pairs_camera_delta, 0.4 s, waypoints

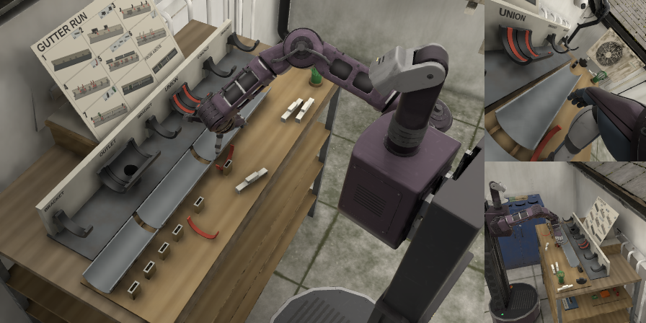R -44 -67 1422, -2 66 76, 40 -69 61, 81, tips 13 -18 99, 18 96 100, 3 96 101, -10 97 98, -24 95 81. Base. Camera 1116, 2 -66 -75

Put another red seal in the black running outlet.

position x=-1 y=+0 z=+0 rotation rx=+0.1 ry=+0.1 rz=-0.1 thumb thumb_x=+0 thumb_y=+0 thumb_z=+0 middle middle_x=+1 middle_y=+1 middle_z=+1 ring ring_x=+0 ring_y=+0 ring_z=+0 little little_x=+0 little_y=+0 little_z=+0 | base forward=+0 left=+59 turn_left=-6.9
